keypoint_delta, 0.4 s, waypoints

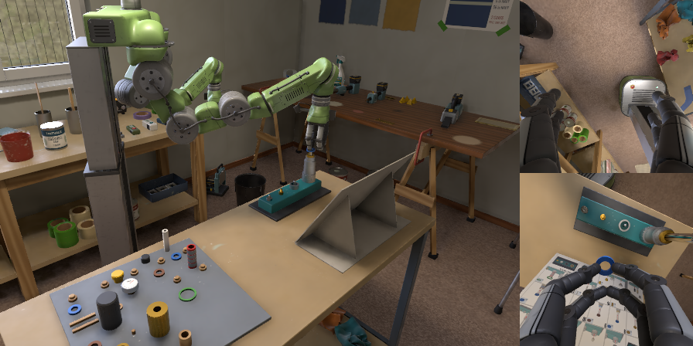R 207 488 1219, -1 100 -1, 40 1 92, 14, tips 18 -15 146, 18 15 146, -18 6 142, -18 -6 142. L -206 584 1779, 0 100 0, 25 0 -97, 126, tips 18 74 147, 18 -74 147, -18 -74 147, -18 74 147. Base. Camera 751, 1 44 90, 100 -2 0

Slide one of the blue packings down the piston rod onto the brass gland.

R535479640507501515496501488t500512495i500482492m500494497r500507497 L500500501500501499500501499 B500500500
